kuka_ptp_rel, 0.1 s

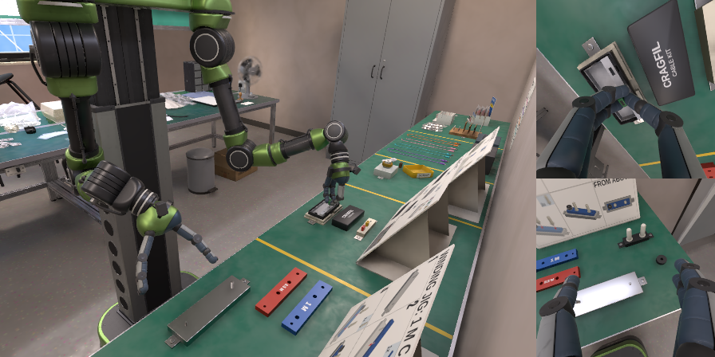R joints 16 -23 139 44 -72 73, 468 -254 144, 74 -19 -65, -26 -97 -1, 126, tips 0 -75 146, 12 74 147, -12 74 147. L joints 26 10 106 32 -98 130, 502 372 59, -10 1 -100, 83 -56 -8, 0, tips 0 7 145, 12 -4 146, -12 -9 147. Torso joints 591. Base. Camera 902 -555 596, -54 73 -43, 79 61 5

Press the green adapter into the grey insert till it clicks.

L: PTP_REL {A1 -0.09, A2 0.99, A3 -1.30, A4 0.13, A5 -1.27, A6 0.29}
L: GRIP(0.6)
